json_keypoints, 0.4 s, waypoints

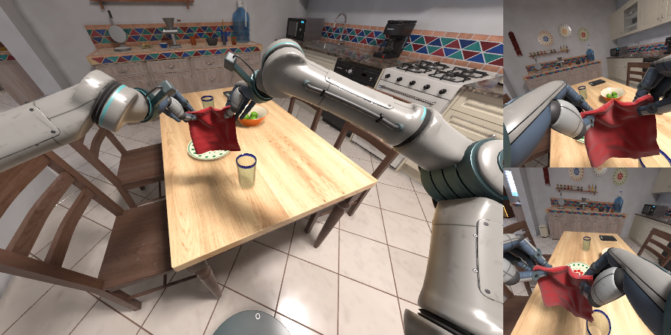R 588 50 320, 7 57 -82, 100 1 10, 0, tips 17 43 119, 21 58 122, 4 58 122, -12 53 120, -28 55 107. L 589 150 317, 41 -45 -79, -91 -26 -33, 0, tips 16 -44 120, 22 -57 122, 4 -57 122, -13 -52 119, -28 -55 107. Camera 132 -3 539, 73 -3 -69, -4 -100 0
{"right": {"points": [579.5, -18.6, 418.5, 578.4, 49.7, 319.3, 598.3, 49.9, 321.2], "thumb": [16.6, 43.4, 119.3], "index": [21.3, 57.7, 121.8], "middle": [4.4, 58.3, 121.9], "ring": [-12.5, 53.5, 119.7], "little": [-27.5, 55.5, 107.3]}, "left": {"points": [539.9, 204.2, 411.9, 580.0, 147.6, 313.5, 598.2, 152.7, 320.1], "thumb": [15.5, -43.7, 119.5], "index": [21.7, -57.2, 121.7], "middle": [3.6, -57.0, 121.7], "ring": [-12.5, -52.5, 119.4], "little": [-27.9, -54.8, 107.2]}}

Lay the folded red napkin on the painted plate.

{"right": {"points": [559.1, -3.1, 382.3, 550.1, 82.1, 297.7, 570.3, 83.9, 299.7], "thumb": [17.2, 56.2, 113.8], "index": [20.4, 45.7, 117.8], "middle": [4.6, 53.8, 119.9], "ring": [-12.5, 54.0, 119.6], "little": [-27.1, 56.0, 107.7]}, "left": {"points": [552.8, 211.7, 442.0, 560.4, 180.1, 326.0, 580.2, 180.7, 328.8], "thumb": [16.7, -52.9, 115.5], "index": [20.9, -49.2, 119.9], "middle": [3.8, -54.7, 120.8], "little": [-27.8, -54.7, 107.3]}}
